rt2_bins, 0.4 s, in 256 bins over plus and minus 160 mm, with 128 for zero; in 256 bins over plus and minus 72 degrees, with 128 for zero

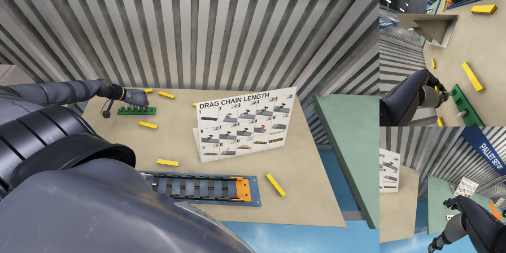R 441 -440 422, 0 0 -100, 100 0 0, 96, tips 15 -12 123, 21 106 124, 4 106 125, -13 107 122, -28 104 102. L 410 516 87, 37 18 -91, -44 90 0, 0, tips 15 -41 124, 16 -55 125, 6 -44 67, -9 -40 59, -21 -40 53. Base. Camera 107 37 752, 43 28 -86, 55 -84 0

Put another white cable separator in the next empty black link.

0 128 128 128 128 128 128 0 128 128 128 128 128 128 128 128 128 128 128 128 128 128 128 80 60 131 127 128 89 255 128 128 128 128 128 128 128 127 126 127 127 127 128 127 126 128 128 128
